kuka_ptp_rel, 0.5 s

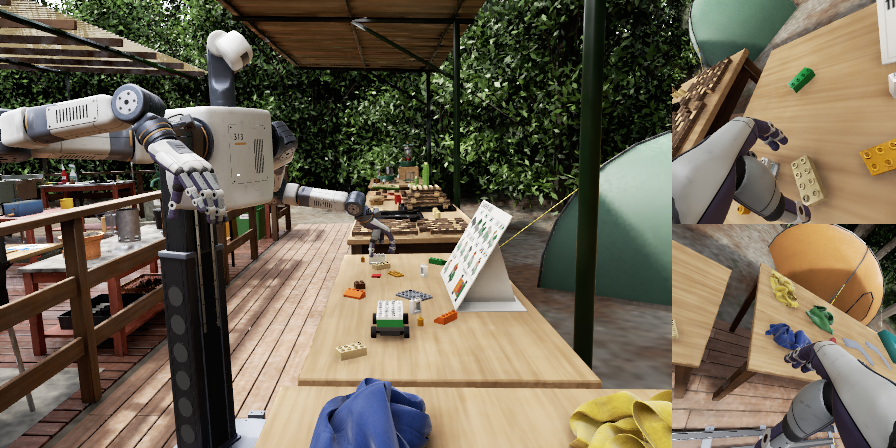R joints 83 115 -72 131 -92 61 -160, 359 -451 356, 0 0 -100, 100 0 0, 96, tips 15 -12 123, 21 106 124, 4 106 125, -13 107 122, -28 104 102. L joints -51 38 41 111 23 -59 58, 236 628 63, 0 0 -100, -46 -89 0, 80, tips 15 2 125, 23 -93 126, 6 -93 125, -10 -40 66, -21 -39 59. Torso joints 731. Base. Camera 1022 -1123 468, -48 86 -15, 87 48 -4

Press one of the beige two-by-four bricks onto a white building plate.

R: PTP_REL {A1 0.01, A2 0.08, A3 -0.05, A4 -0.01, A5 0.04, A6 -0.06, A7 -0.09}
L: PTP_REL {A1 2.73, A2 -1.57, A3 -4.55, A4 -4.27, A5 -3.11, A6 4.84, A7 -1.16}
L: GRIP(71.7)
L: SET_thumb({thumb_x 0.1, thumb_y -2.5, thumb_z -0.4})
L: SET_index({index_x -0.1, index_y 1.2, index_z 0.1})
L: SET_middle({middle_x 0.0, middle_y 1.0, middle_z 0.0})
L: SET_ring({ring_x -1.0, ring_y 0.2, ring_z 0.5})
L: SET_little({little_x 0.2, little_y 0.4, little_z 1.2})
